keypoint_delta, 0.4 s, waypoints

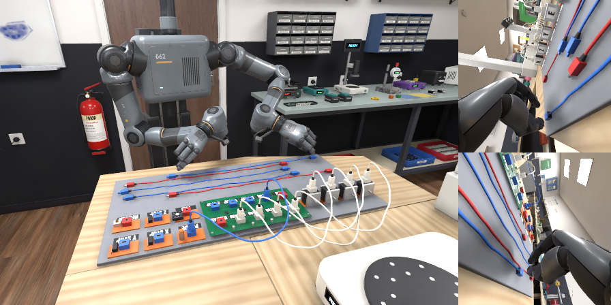R -166 389 773, -68 70 -23, 3 -29 -96, 0, tips 17 37 123, 24 55 125, 6 44 75, -13 40 67. L 302 394 910, 69 70 16, -48 28 83, 11, tips 17 -27 124, 25 -65 125, 6 -44 75, -13 -40 66. Base. Camera 444, 0 41 91, 100 1 0

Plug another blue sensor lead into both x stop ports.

R498505503501500500501500500t499500500i500500500m500500500r500500499 L500500500502499496498501504t500500500i500500500m500500500r500499499 B501500500
